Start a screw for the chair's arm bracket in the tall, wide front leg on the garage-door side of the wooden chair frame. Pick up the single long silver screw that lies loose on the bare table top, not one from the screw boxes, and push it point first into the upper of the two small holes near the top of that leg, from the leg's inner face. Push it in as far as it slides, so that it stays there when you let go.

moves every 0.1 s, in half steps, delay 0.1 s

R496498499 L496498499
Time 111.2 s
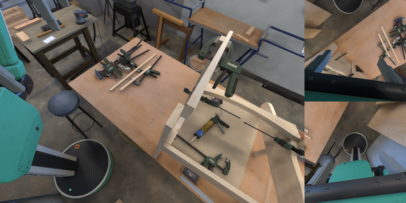C560 R439561273500600500511500401110e401548200 L442558348499600500489500599110e366545382

L503514499500498500500e513508512
L513540500500496500500e526522536
L524564503500494500500e540534553
L532580506500492500500e550546562
L534588506498490499500e554552561
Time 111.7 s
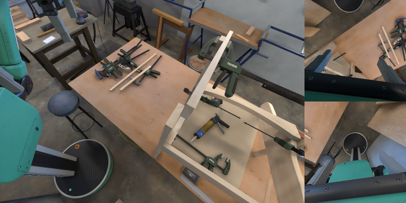C560 R439560273500600500511500401110e401548200 L446568348499600501486499599110e370549389

L534592505497490501500e542544547
L533592502500490500500e529530528
L531592501500490500500e526524519
L533592502500490500500e536536526
L535594503498490499500e545544529
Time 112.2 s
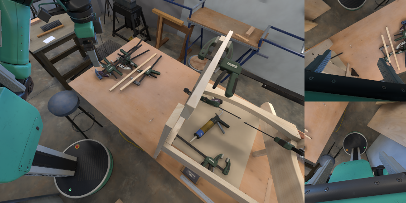C560 R439561273500600500511500401110e401548200 L456594350499600500476500597110e380559400

L539596504498488499500e541538522
L538596506500488500500e536530512
L534594505500490500500e534528506
L533592502498490499500e537532508
L533592502498490499500e548548515
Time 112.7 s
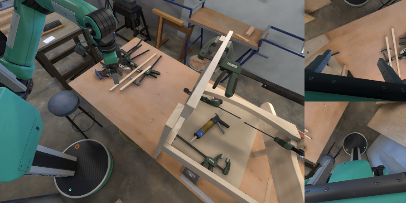C560 R440561273500600500511500401110e401548200 L466622351498600499466500594110e389569405

L535594503500490500500e549550511
L537596503500490500500e546542502
L537594503500488500500e544542499
L535594503500488500500e546556506
L535594503500490500500
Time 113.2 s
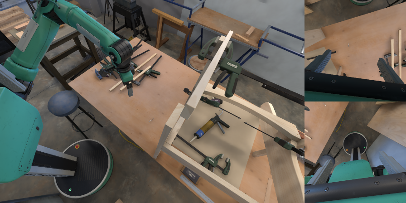C560 R440561273500600500511500401110e401548200 L477648353497600499457500590110e401581408

L534594505500490500500
L534592505500490500500
R497500497 L534594505498490499500
L535594503499488497500
L535594503501488498500e542566492
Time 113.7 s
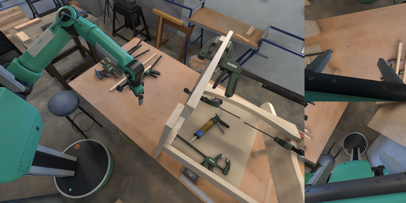C560 R439561273500600500511500401110e401548200 L487675354497600497448501585110e413595407

L534594505500490500500e542566488
L534596505500490500500
L534594505500490500500
L532594504500490500500
L532594504501488498500
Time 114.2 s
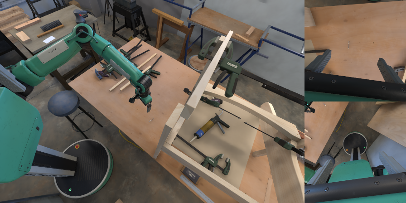C560 R439561273500600500511500401110e401548200 L497702356496600497439500580110e423611404

L530594503501488498500e536560467
L530596503500490500500e536562461
L529596503500490500500
L527596502500490500500
L524594503501492498500
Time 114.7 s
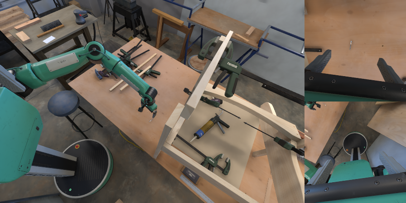C560 R439561273500600500511500401110e401548200 L506729357496600497431499573110e432628395

L520590502
L514582502501498498500
L508572501
L504560499
L500550500
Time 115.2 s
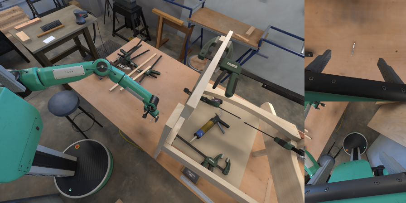C560 R439561273500600500511500401110e401548200 L510751357496600497429499571110e436648386

L498532499
hold
hold
hold
L498498499
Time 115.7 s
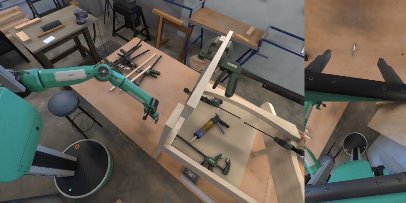C560 R439561273500600500511500401110e401548199 L511759357496600497429500571110e437654383

L498502499500500500460
L500514500500502500460
L502528501500502500460
L501536498498502499460
L500536500498504499460
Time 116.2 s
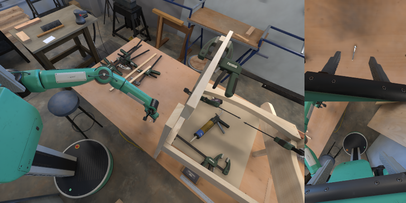C560 R439561273500600500511500401110e401548200 L511764357496600496430500571057e437657381

L500532500500504500478
L498526499
L498522499
L498516499
L496508499
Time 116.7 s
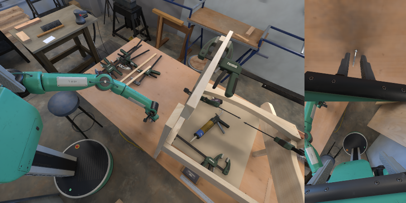C560 R439561273500600500511500401110e401548200 L512772357496600496431500573024e436666375

hold
hold
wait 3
L494494498
hold
hold
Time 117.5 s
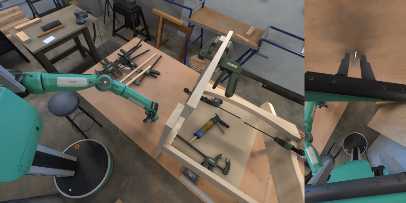C560 R439561273500600500511500401110e401548200 L512772357496600496431500573024e436667375

hold
L497500501
L498504499
L496506499
L496504499
L496502499
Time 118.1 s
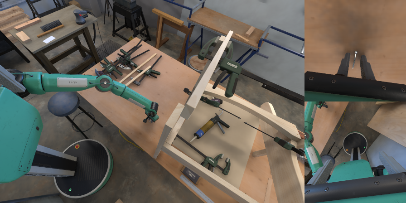C560 R439561273500600500511500401110e401548200 L512774357496600496431500573024e436668374

L496502499
L496502499
L496504499
L496496499
hold
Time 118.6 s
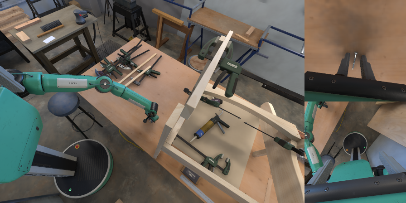C560 R439561273500600500511500401110e401548200 L512774357496600496431500573025e436669373

hold
hold
hold
hold
L496498501500500500475
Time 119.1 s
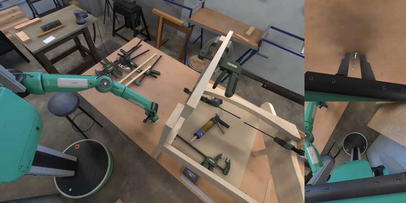C560 R439561273500600500511500401110e401548200 L512774357496600496431500573024e436668374

hold
L496496499
hold
L498496499
hold
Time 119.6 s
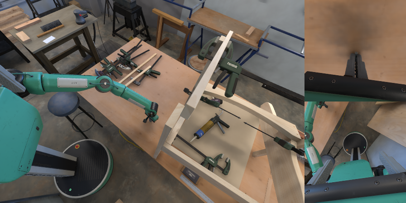C560 R439561273500600500511500401110e401548200 L512774357496600496431500573003e436668374

hold
hold
R496496499 L496494499
R496484499e505488504 L496484499e501492492
R496468499e505472504 L497468501e501476492
R496456499e506462506 L498452499e499464496
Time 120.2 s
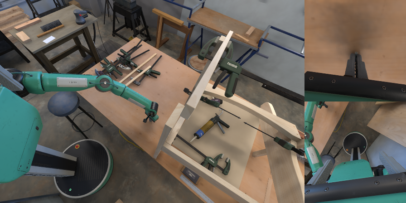C560 R440558273500600500511500401110e401547200 L512772357496600496431500573003e436667374

R496450499e508462509 L496446499e500458500
R496456501e506462506 L496452499e501462496
R498462499e508464502 L496460501e499470489
R498460499e508462502 L496460499e499468489
R496458499e505460504 L498456499e501466492
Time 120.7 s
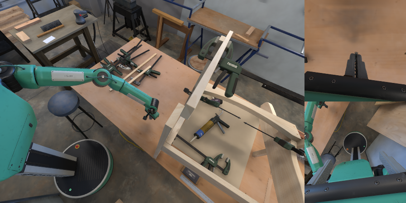C560 R439546273500600500511500401110e401536200 L512760357496600496431500573003e436655375

R494460498e506462502 L498458499e501468490
R494468498e507464498 L496464501e500474485
R496480499e506470495 L496478499e498488480
hold
hold
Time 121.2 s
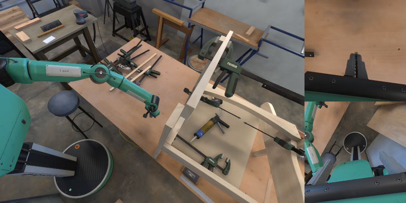C560 R439538273500600500511500401110e401526200 L512752357496600496431500573003e436646374

hold
hold
hold
L490486474506500494500
L481474448510500488500
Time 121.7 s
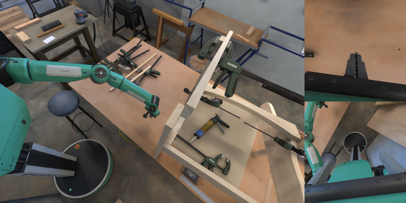C560 R439538273500600500511500401110e401526199 L512752357497600497431500573003e436646374

L476466429516500484500e511450512
L475464421519500481500e511458499
L474462410522500478500e511468485
L475460408521496475500e513474473
L474460410519488474500e514486462
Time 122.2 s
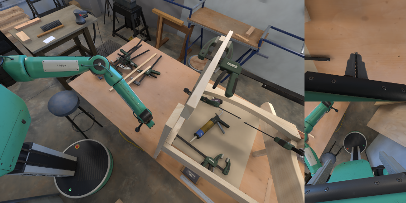C560 R439538273500600500511500401110e401526199 L505743336515598513431500573003e439633376

L477460415517482474500e511496457
L477464419515478473500
L477464426511476472500
L479462428509476471500
L481458429508478473500
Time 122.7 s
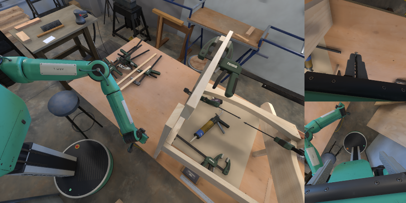C560 R439538273500600500511500401110e401525200 L500733313534589531420510559003e443629364

L483456427509478471500
L486452431507478471500
L488448433505480470500
L491442436506480468500
L495438437506482468500e495504436
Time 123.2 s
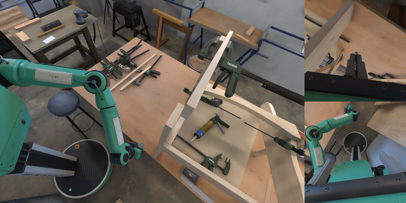C560 R439538272500600500511500401110e401525200 L496720294549575545415530544003e445626345

L498434441504482468500e493514443
L500430448505482466500e492504441
L504426453505484466500
L510422457503486465500
L514418462503488465500
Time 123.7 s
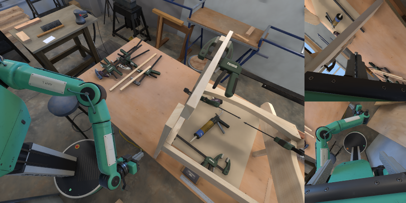C560 R439538272500600500511500401110e401525200 L497701279561555557422554532003e443625328

L518416470501488465500
L522414476501488465500
L527412481501490465500
L530410486499492464500
L533406489494492465500
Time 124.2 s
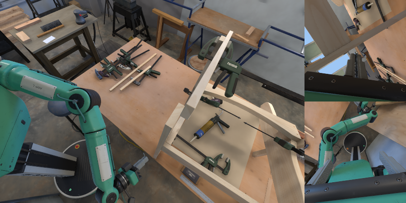C560 R439538272500600500511500401110e401525200 L504678271569532564441577524003e441618315

L536400493489492467500e497478489
L540398494484492472500e498480499
L540400498480494477500e501474498
L540400498479494479500e497470495
L542402499478494478500e497482495
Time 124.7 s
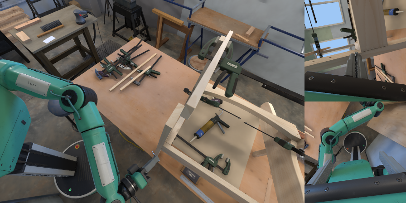C560 R440538272500600500511500401110e401526200 L516651268571523566463592508003e440610313

L541410503479494479500e497492495
L539420508481494481500e498504499
L536436518484496484500e501494498
L535454528487496488500e497476497
L528474532491498489500e499476504
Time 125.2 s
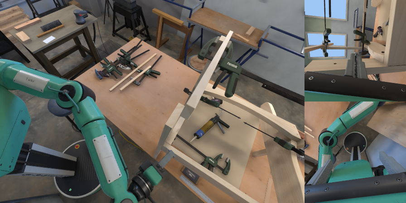C560 R439538272500600500511500401110e401525200 L528630270571523566479597489003e439606312

L518492531494500494500e503486511
L508498521497500497500e502494507
Le499498497
hold
hold
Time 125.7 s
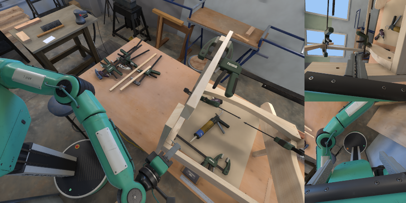C560 R439538272500600500511500401110e401525200 L532629275572522566483598485003e440600314

hold
hold
L498500508
L497500510
hold
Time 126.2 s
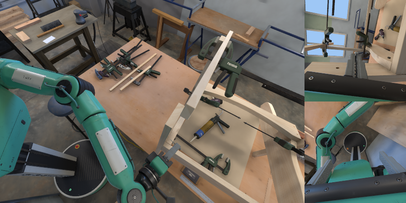C560 R439538272500600500511500401110e401525200 L532629275571522566483597485003e440600315

hold
hold
L500486513498496499500
L507474525498494499500
L511470533496492499500
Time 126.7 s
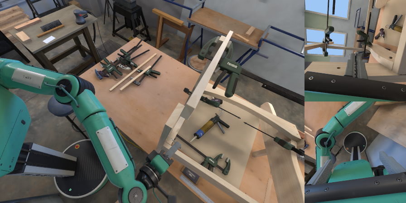C560 R439538272500600500511500401110e401525200 L533627277570522568484597485003e440600315

L511470533497492497500
L510472528499492497500
L505476523499494497500
L500482519499494497500
L495488517
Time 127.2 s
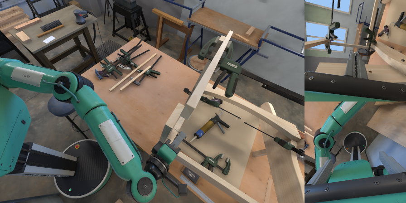C560 R439538272500600500511500401110e401525200 L536621283566523571486597482003e440598316

L494492511500498500500
L496496507
hold
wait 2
L494498506500498500500
L491498510500496500500
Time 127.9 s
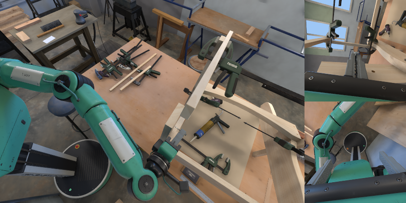C560 R439538272500600500511500401110e401525199 L536620285565523573487597481003e440597316

L488498511499494502500
L488498513501492503500
L488498511502492501500
L488498511500494500500
L486498510500494500500
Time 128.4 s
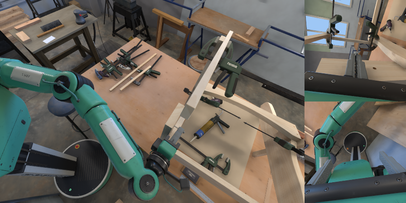C560 R439538272500600500511500401110e401525200 L534620287561523576487597481003e440597316

L484498510501494503500
L486498510501494503500
L486498510500492500500
L487498508500492500500
L489498507
